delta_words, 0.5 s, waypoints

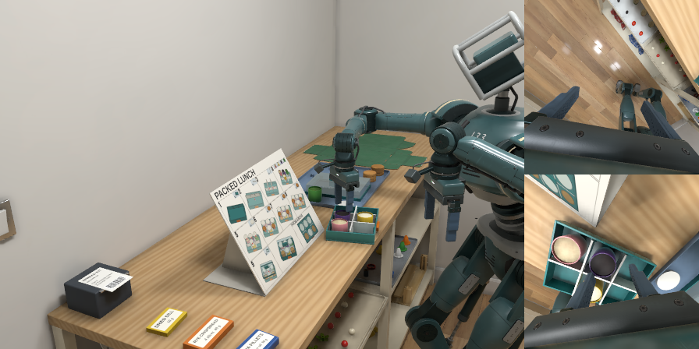R 244 675 1582, 1 100 0, -37 0 93, 60. L 394 531 1107, 0 100 1, -10 -1 99, 110. Base. Camera 751, -1 34 94, 100 3 0

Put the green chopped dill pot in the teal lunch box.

R left 20 up 10 away 120 tipleft 1 L left 1 away 1 tipaway 0 B500500500
